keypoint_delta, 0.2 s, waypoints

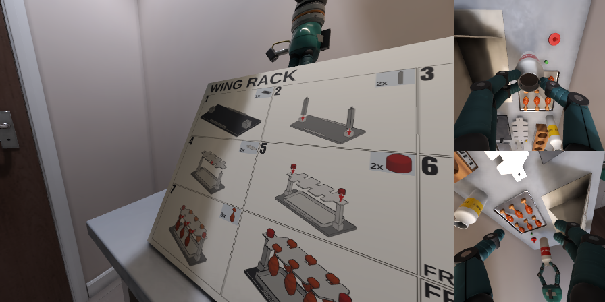R 420 -62 74, -23 89 39, -87 -1 -50, 82, tips 0 -50 145, 12 49 147, -12 49 147. L 165 -39 350, 1 100 0, 62 0 79, 27, tips 0 23 145, 12 -22 147, -12 -20 146. Base. Head 37 11. Camera 189, 0 19 98, 100 0 0

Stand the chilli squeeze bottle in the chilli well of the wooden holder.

R501500499504500503496500498t500500500 L501501499490499488508499511t500491498i500508498m500505498 B501488488
